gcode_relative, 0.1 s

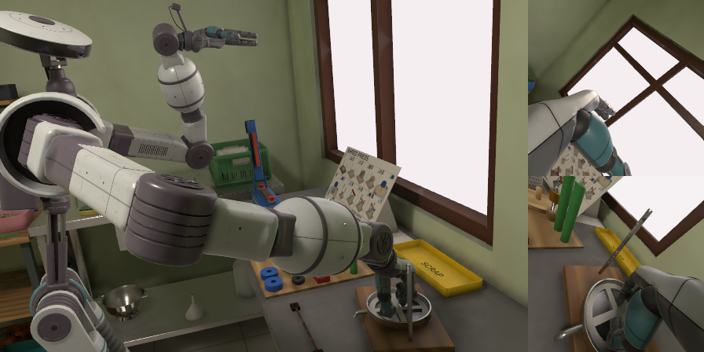R 689 -528 31, 2 -8 -100, 95 30 -1, 16, tips 23 33 134, 26 82 136, 9 56 79. L 610 95 721, 71 -68 -17, -69 -72 3, 119, tips 21 14 152, 30 -130 154, 6 -130 154. Base. Camera 109 -1245 631, 35 90 -26, 92 -38 -11

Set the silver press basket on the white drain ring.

T1 G91 G1 X0.0 Y0.0 Z0.0 A0.0 B0.0 C0.0 S20.8
T1 M100 (middle) 0.0 -0.7 2.1
